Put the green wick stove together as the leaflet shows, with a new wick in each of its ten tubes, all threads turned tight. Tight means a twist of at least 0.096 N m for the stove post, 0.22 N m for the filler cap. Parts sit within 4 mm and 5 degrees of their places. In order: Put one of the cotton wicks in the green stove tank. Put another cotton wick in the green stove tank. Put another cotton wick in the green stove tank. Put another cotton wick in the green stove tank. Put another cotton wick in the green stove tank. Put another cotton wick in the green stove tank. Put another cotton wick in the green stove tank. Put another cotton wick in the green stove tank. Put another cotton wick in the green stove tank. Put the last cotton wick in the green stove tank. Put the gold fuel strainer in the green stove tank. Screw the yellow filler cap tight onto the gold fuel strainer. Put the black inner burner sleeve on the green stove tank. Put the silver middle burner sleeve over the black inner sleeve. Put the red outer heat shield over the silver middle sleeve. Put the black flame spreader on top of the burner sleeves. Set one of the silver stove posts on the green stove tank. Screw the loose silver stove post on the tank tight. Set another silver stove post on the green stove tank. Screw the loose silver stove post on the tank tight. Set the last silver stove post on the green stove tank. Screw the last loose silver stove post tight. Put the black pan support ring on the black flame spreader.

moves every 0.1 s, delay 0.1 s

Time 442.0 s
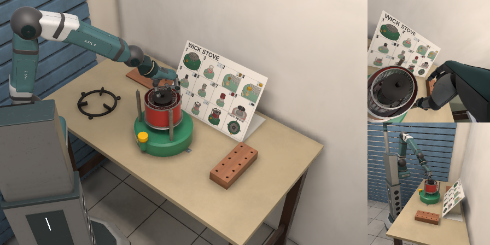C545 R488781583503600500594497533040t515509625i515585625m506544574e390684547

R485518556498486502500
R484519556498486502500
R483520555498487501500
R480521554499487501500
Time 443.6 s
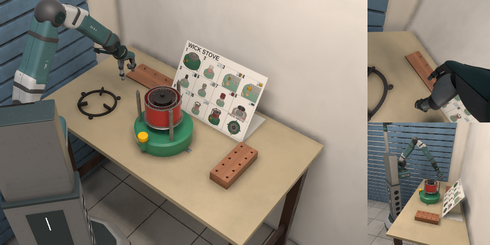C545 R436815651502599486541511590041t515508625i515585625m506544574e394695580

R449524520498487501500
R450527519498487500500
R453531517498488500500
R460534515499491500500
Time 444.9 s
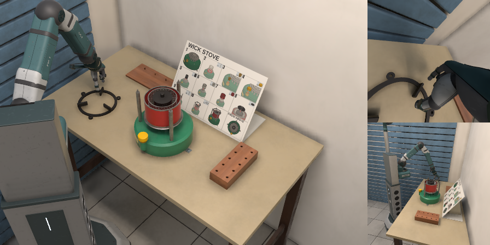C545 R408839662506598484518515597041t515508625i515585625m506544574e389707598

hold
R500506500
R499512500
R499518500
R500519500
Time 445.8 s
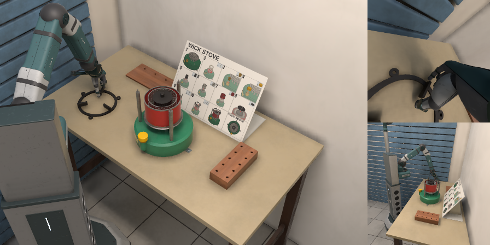C545 R408848662505599484518515597041t515508625i515585625m506544574e391714603

hold
Rt500505500i500494500
hold
Rt500505500
Rt500504500i500495500
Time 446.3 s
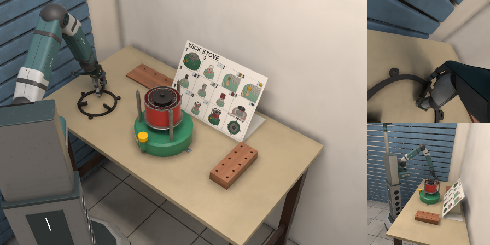C545 R408848662505599484518515597034t515512625i515580625m506544574e391714603

Ri500495500
Rt500503500
Rt500504500i500501500
Rt500504500i500501500
Rt500500499i500499500
Rt500506499i500492499m500500499
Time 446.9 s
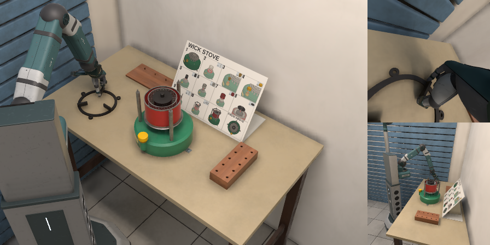C545 R408848662505599484518515597028t515516624i515577625m506544574e391714603

R500500500t501512498i501486498m500500497
Rt501517497i501483497
R501499499500502501500i502484497m500500497
R504498499499506503500t501518497i502483497m500500497
R507496499499510505500t501517497m500500497
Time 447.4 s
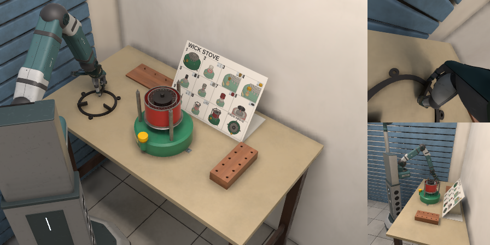C545 R408848662503599483521516596026t515518624i515575625m506544570e391714603

R510496499499514506500m500500497
R511497497500516507500m500500497
R511498496501517507500
R511497495502518507500m500500497
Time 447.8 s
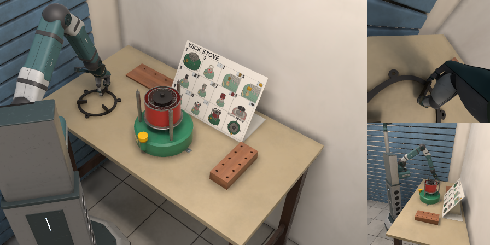C545 R412848661489598485542518589026t515518624i515575625m506544567e394713602

R511498494503518506500
R511499493503517506500m500500497
R510499493503517506500
R509499493504517506500
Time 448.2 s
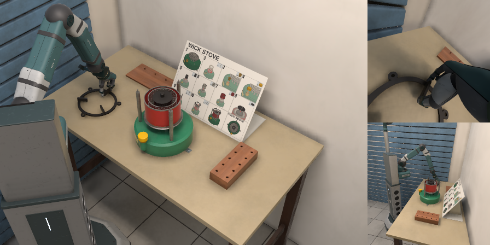C545 R416847658477597495562518577026t514518624i515575625m506544563e396713600

R508499492504517506500t502517497m500501499
R507500491505517506500
R507500491505517506500
R507500491506517506500
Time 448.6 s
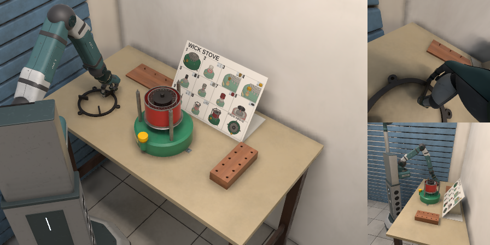C545 R418847656470595508575518563027t514518624i515575625m506545563e399712599

R505499491507516506500
R504500490507516506500
R504500490508516505500
R504500490509516505500t504518497
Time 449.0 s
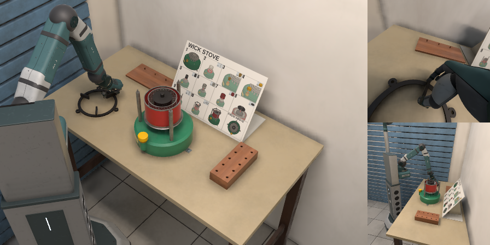C545 R421847652467590528588518544027t513518624i516575625m506545563e401712598

R502500491510515505500
R501501491511514505500
R501501491511514505500
R501500493509511504500
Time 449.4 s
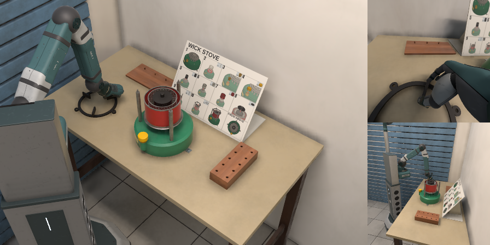C545 R422847649469583546593518530027t514518624i516575625m506545563e403714598

hold
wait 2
R499500500500500501500t505517497
R499499501
R498498502498498500500
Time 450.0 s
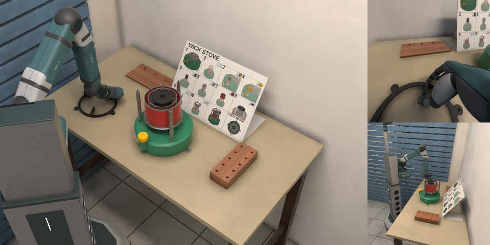C545 R422848649470581551595519527027t514518624i516575625m506545563e404715598

R498495504495495499500
R498493506493492498500
R497491508491489497500
R497491508491488497500
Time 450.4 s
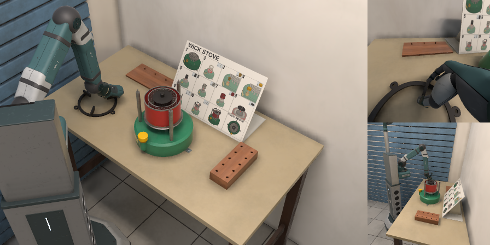C545 R422846650468586540592518535027t515518624i516575625m506545563e402712597

R496490508491488497500
R496490508492487497500
R495490509492487496500
R495490509493487496500
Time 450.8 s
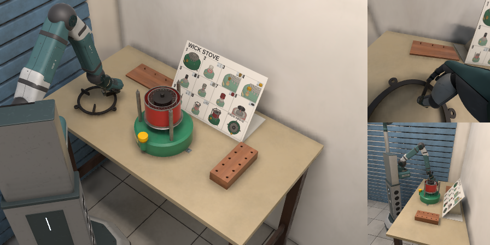C545 R421842653467592523586518549027t515518624i516575625m506545563e399708595

R495489508493488497500
R496490505495492499500
R497487503
R498473501
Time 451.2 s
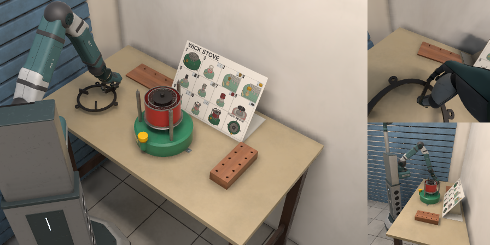C545 R420838655469594513580519557027t516518624i516575625m506545563e397706593

R498457500
R499445500
R499442500
R499442500
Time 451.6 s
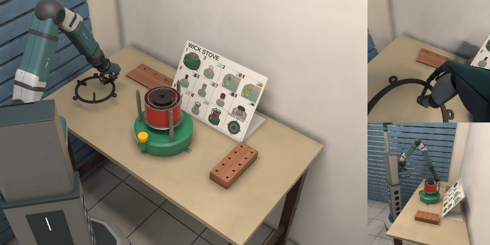C545 R420818654469594514580518557027t516518624i516575625m506545563e390694580

R501442499
R506444495500502501500
R512446489500504501500
R521452482500506501500
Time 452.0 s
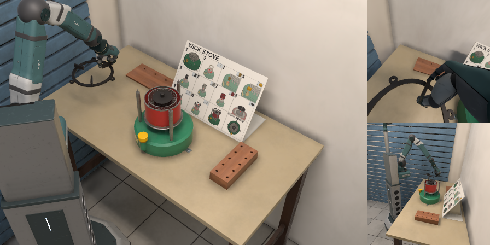C545 R421798653469594515581518555027t516518624i516575625m506545563e384686565

R529458477499508501500
R536468472499511501500
R540477468499512501500
R543486464499513501500
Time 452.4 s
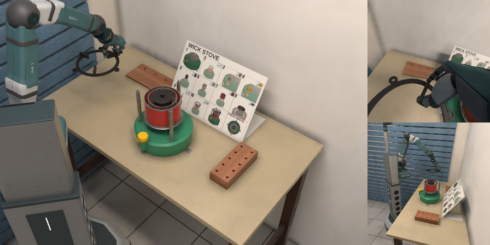C545 R434782643471594519588518544027t516518625i516575625m506545563e381683555

R545492463499513500500
R546496463500514500500
R547497462500514500500
R547497461499514500500
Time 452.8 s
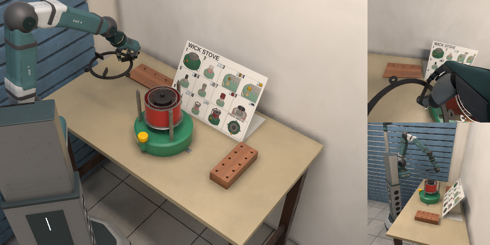C545 R451779628475594524595518527027t516518625i516575625m506545563e382683551

R547498461499513501500
R547498462499513500500t501518497
R547499462500513500500
R547498461500513500500
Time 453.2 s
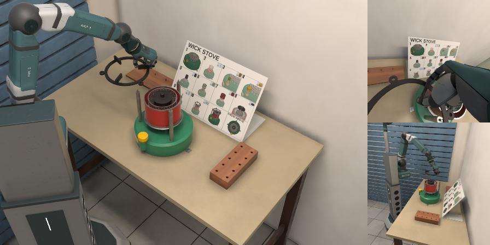C545 R470778614480594528598519509027t516518625i516575625m506545563e387684550

R547498461499512500500
R547498461499511500500
R545499462499511500500
R541503465500510500500
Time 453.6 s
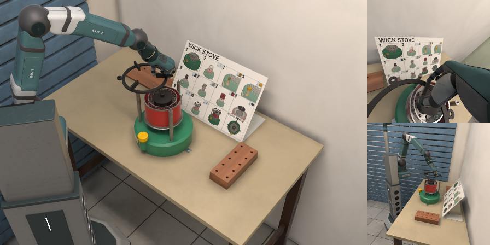C545 R488777599484594531598519492027t515518625i516575625m506545563e396686550

R535507470500508500500
R523511481500505500500
R511513490
R503509496500501500500
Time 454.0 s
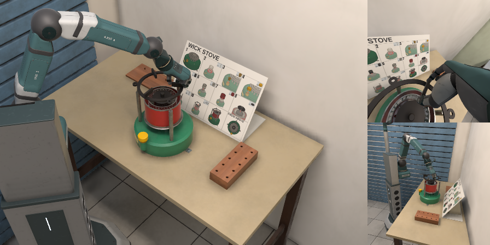C545 R501780589488594532597518483027t515518625i516575625m506545563e403688550

hold
hold
hold
hold
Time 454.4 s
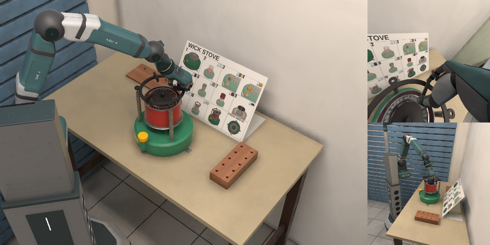C545 R501782588488594532597518483027t515518625i516575625m506545563e403689550

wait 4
R499499502
hold
hold
hold
R499500501
R499502502501501502500
R500504502
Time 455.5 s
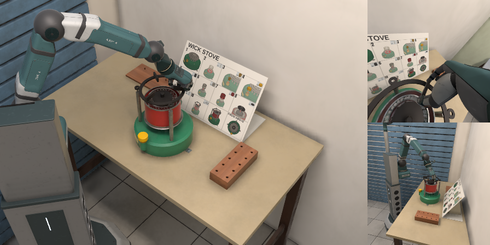C545 R501783588488594532597518483027t515518625i516575625m506545563e403689550

R500505501501501502500
R500505501501501502500
R499505501500501502500
R499505501
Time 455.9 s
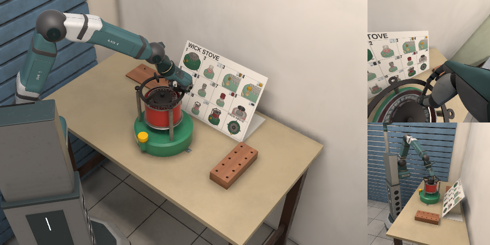C545 R501785589487594533596520481027t515518625i516575625m506545563e405689551

R499505501
R500505501
R499504501
R499504501
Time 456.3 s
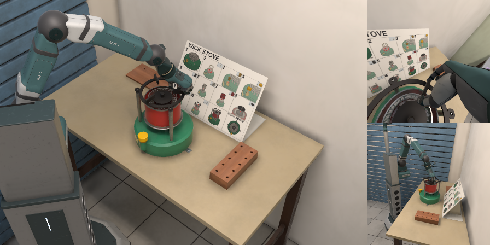C545 R501788589487593533596521481027t515518625i516575625m506545563e406690551

R499505501t504518497
R500505501
hold
hold
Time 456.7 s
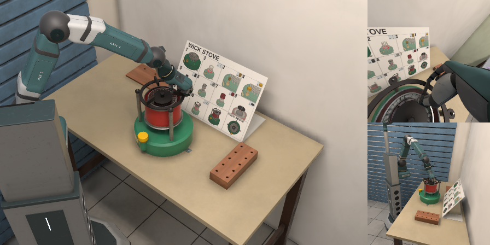C545 R501789589487594533596520481027t515517625i516575625m506545563e407690551

R499501501t503515497i501487497
Rt501505499i500495499
Rt500499500i500501500
Rt500497500i500503500
Rt500495500i500505500
Rt500490499i500510500m500499505
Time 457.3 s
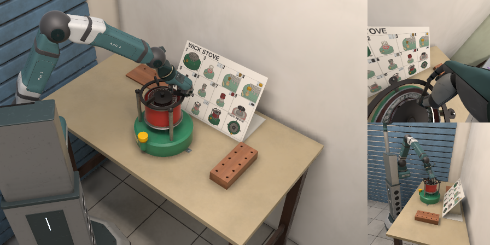C545 R501790589486593533596521481032t515515625i515579625m506545563e407690551

Rt500492500m500498507
Rt500496500i500504500m500499508
R500499500m500500506
R500491500m500500504
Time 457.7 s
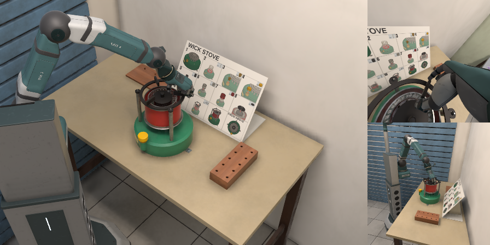C545 R501789589486593533596521481042t515508624i515586625m506543572e407690551

R500482500500500499500m500500503
R500474500499498498500
R499471500498495498500
R492474498496491497500
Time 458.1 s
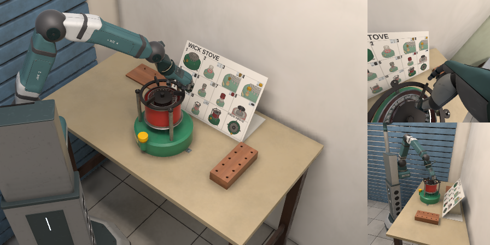C545 R500779589487594530597518485041t515508624i515586625m506543574e403688550

R483479495494488496500
R475484492493486494500
R470486491492485494500
R468487490492484494500
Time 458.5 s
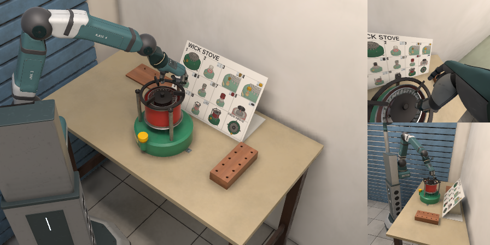C545 R492773585490597520599510501041t515508624i515586625m506543574e391684546

R467488490491484494500
R467490490491484493500
R467491490491484493500
R472492492492487495500
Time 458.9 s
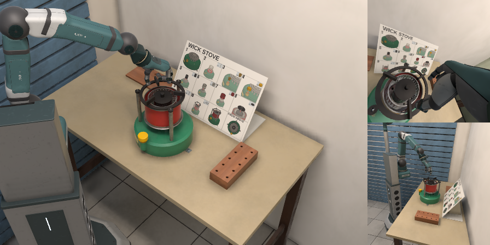C545 R477768580498600504597501526041t515508624i515586625m506543574e376681542

R478494494494490496500
R488497497497494498500
hold
hold
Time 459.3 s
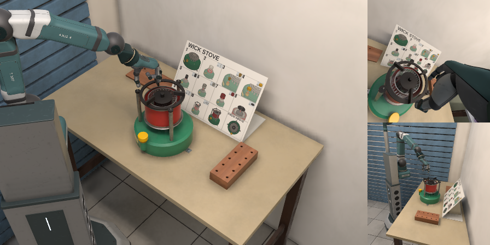C545 R472767578501600500595499532041t515508624i515586625m506543574e369681539

R501500500500500501500
R500500500
hold
hold
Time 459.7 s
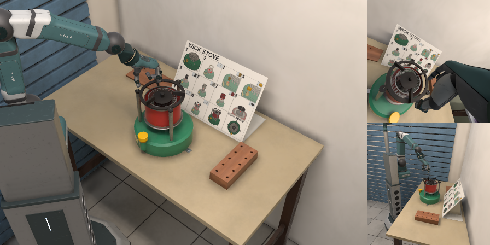C545 R472767579500600500595500532041t515508624i515586625m506543574e369681539

hold
hold
hold
hold
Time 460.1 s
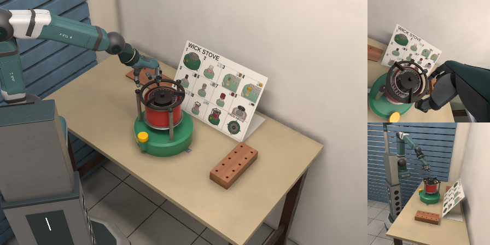C545 R472767579500600500595500532041t515508624i515586625m506543574e369681539

hold
hold
hold
hold
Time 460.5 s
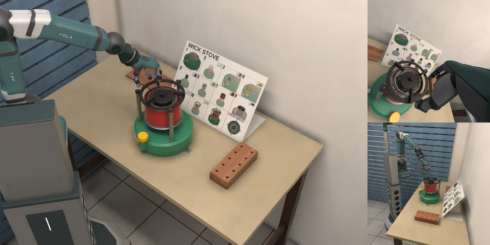C545 R472767579500600500595500532041t515508624i515586625m506543574e369681539

done
